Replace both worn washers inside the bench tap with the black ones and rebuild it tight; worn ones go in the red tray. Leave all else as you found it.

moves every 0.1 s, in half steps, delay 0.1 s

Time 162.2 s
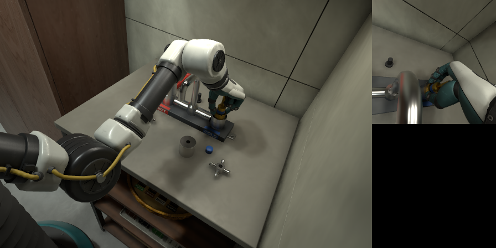C545 R535609373500600501585500553023t519528624i525564625m505569625r490543556l478542551e463588304

Rt500496500i500504500m500505500
Rt497492500i499508500m500508500r500498504l500499503
Rt495492500i498507500m501503500
R497496501t496495500r500498507l501498506
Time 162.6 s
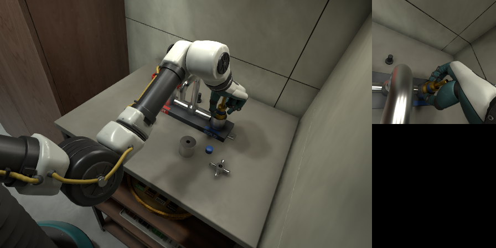C545 R536609372500600500582500557035t519523624i525571626m505574626r490543557l478542551e465587302

R497488503t498493500i499508500m501505500r500500504l500499503
R497468501i500506500r500500504l500500503
R496444498i500504500l500500502
R496418498r500500502
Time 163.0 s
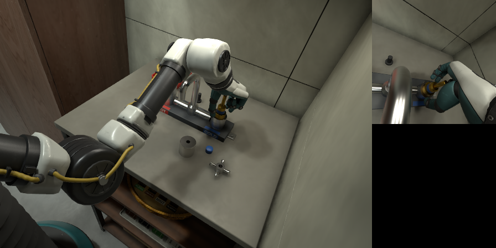C545 R536607372500600500582500557050t515514624i524580626m506579626r490541563l478540557e465587303

R496404498500498500500r500500502
R496402498500494500500l501500501
R498416490500482500500r500499501
R498444475500464500500
